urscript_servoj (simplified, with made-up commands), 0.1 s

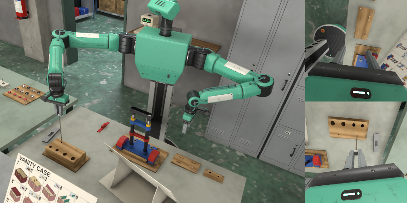R joints 98 65 -110 96 -89 76 28, 588 -440 283, 2 -1 -100, 4 -100 1, 12. L joints 92 63 -113 135 75 -74 -28, 387 258 241, 0 -1 -100, 98 -21 0, 60. Torso joints 716. Base. Camera 1537 269 1141, -82 -16 -55, -26 96 10
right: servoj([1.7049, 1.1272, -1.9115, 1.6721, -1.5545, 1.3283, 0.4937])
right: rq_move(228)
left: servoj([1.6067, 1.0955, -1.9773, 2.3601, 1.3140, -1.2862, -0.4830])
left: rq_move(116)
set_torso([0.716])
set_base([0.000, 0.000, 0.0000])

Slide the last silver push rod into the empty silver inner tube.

right: servoj([1.7627, 1.0939, -1.8904, 1.6999, -1.5213, 1.3986, 0.5472])
right: rq_move(254)
left: servoj([1.6044, 1.0954, -1.9786, 2.3577, 1.3117, -1.2838, -0.4846])
set_torso([0.717])
set_base([0.000, 0.000, 0.0001])
